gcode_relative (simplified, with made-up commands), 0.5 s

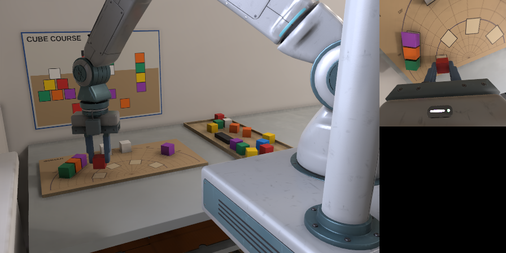R 513 336 58, 1 0 -100, -38 -92 0, 29. Base. Camera -318 469 382, 87 -41 -29, -43 -90 -1

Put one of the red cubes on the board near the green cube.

G91 G1 X-0.3 Y4.0 Z-4.8 A-0.1 B0.1 C-0.4 S0.0
